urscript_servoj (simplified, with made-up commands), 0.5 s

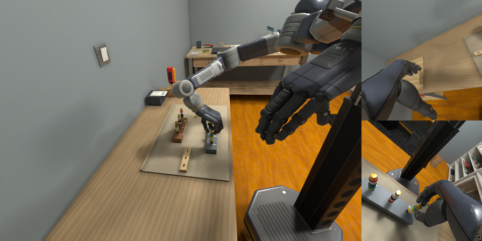R joints 23 70 -88 51 101 -104 -131, 472 -152 922, 0 0 -100, -94 33 0, 17, tips 15 31 124, 23 63 125, 7 63 125, -10 40 66, -21 39 60. L joints -49 96 61 117 -74 -98 -63, 443 230 1207, 0 0 -100, -100 0 0, 96, tips 15 12 123, 21 -106 124, 4 -106 125, -13 -107 122, -28 -104 102. Torso joints 663. Base. Camera 669 457 1402, -9 -83 -55, -98 15 -8
right: servoj([0.3928, 1.2300, -1.5385, 0.8859, 1.7657, -1.8145, -2.2788])
right: rq_move(210)
right: set_thumb([0.015, 0.031, 0.124])
right: set_index([0.023, 0.063, 0.125])
right: set_middle([0.007, 0.063, 0.125])
right: set_ring([-0.010, 0.040, 0.066])
right: set_little([-0.021, 0.039, 0.060])
left: servoj([-0.8578, 1.6793, 1.0604, 2.0369, -1.2965, -1.7169, -1.1052])
left: rq_move(0)
left: set_thumb([0.015, 0.012, 0.123])
left: set_index([0.021, -0.106, 0.124])
left: set_middle([0.004, -0.106, 0.125])
left: set_ring([-0.013, -0.107, 0.122])
left: set_little([-0.028, -0.104, 0.102])
set_torso([0.663])
set_base([0.000, 0.000, 0.0000])

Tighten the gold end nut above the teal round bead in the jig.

right: servoj([0.3192, 1.2521, -1.5723, 0.8458, 1.7220, -1.8806, -2.4758])
right: rq_move(255)
right: set_thumb([0.015, 0.038, 0.125])
right: set_index([0.023, 0.056, 0.125])
right: set_middle([0.007, 0.054, 0.125])
left: servoj([-0.8590, 1.6785, 1.0609, 2.0369, -1.2963, -1.7165, -1.1042])
set_base([0.000, 0.000, 0.0001])
